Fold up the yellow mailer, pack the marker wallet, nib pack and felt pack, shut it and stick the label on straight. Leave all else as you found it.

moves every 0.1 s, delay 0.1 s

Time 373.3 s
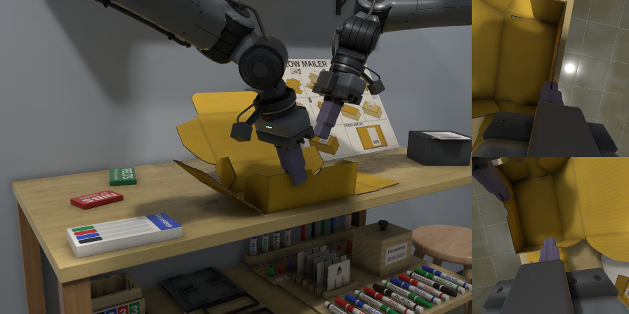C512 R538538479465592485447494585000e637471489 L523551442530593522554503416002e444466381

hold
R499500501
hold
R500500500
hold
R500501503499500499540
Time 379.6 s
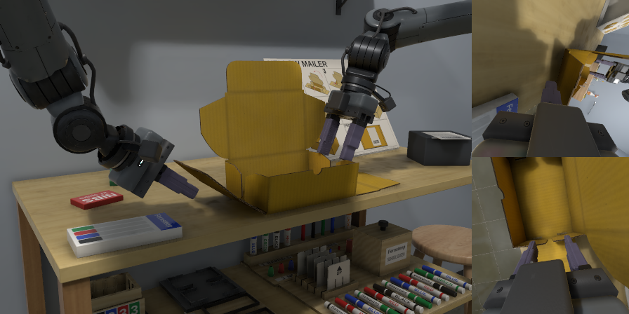C512 R546548477469594484447497585055e641472486 L478554433568559544549419532000e436453352

L509499505501500499540
L513493507501500499540
L516487509500500499540
L518486510500500500529
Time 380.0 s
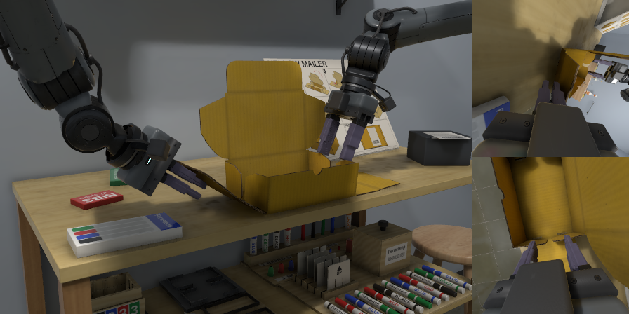C512 R546548477469594484447497585055e641472486 L481552435569557545548418531016e437454352

L519488511
L520491512
L521494513
L522497513
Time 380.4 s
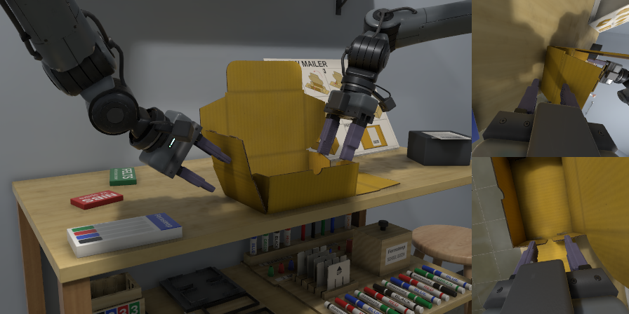C512 R546548477469594484447497585055e641472486 L490547441569557545548418531045e437455353

L523499513499500500500
L520501511497500503500
L517501510495500507500
L513502507493500511500
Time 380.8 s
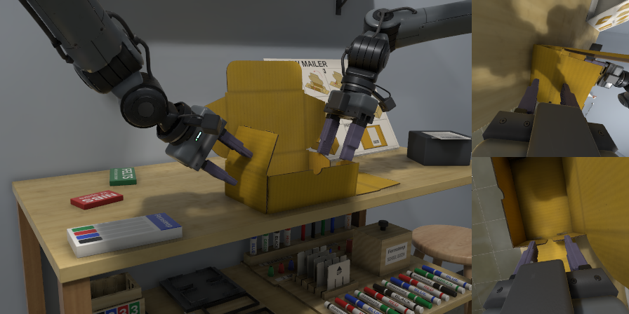C512 R546548477469594484447497585055e641472486 L499546446567560544550420533045e439459356

L511503505491501514500e498501517
L508504503490500515500e498500520
L505504502490500515500
L504505501490500515500
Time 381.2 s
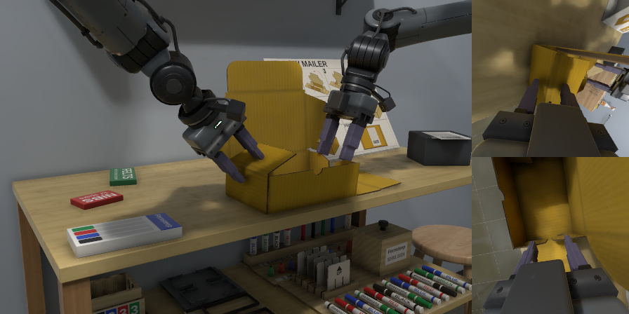C512 R545548477469594484447497585055e641472486 L502547449554576535564435542045e438459363

L504505501490500516500
L503505500489500516500
L502506499489500515500
L501506499491500516500
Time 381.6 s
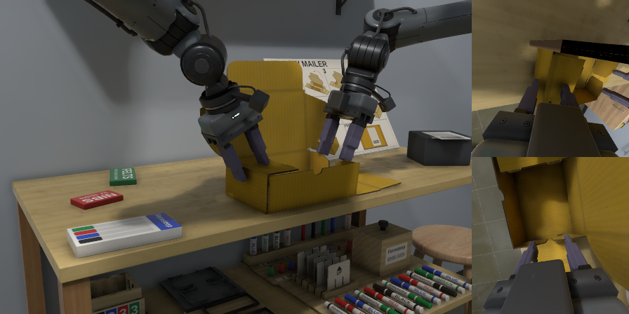C512 R545548477469594484447497585055e641472486 L504549449535591522576459550045e440461375

L501507499492500517500
L500508500494499518500
L499508501498499518489
L496507502505498515500e507504513
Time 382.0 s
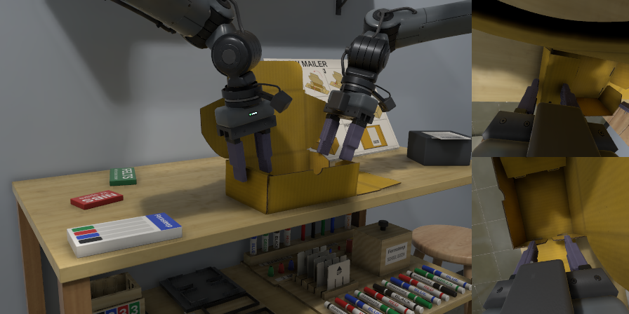C512 R545548477469594484447497585055e641472486 L504551450511599512583484554045e446465389

L493507503511498512500
L490506502513499511500
L492506503514499510500
L493506505514499511500
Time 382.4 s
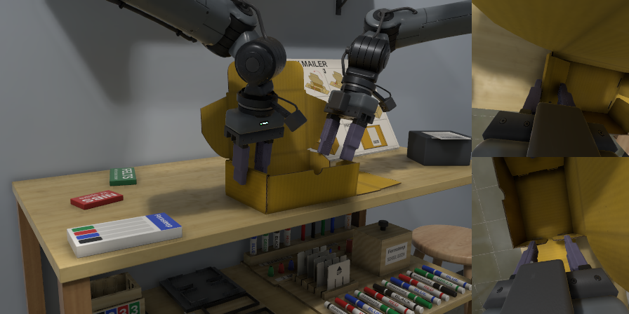C512 R546548477469594484447497585055e641472486 L502553452492596526584493554035e447466389

L492505505513499513500
L492505506513499513500
L491506505512499512500
L490509503508499509500
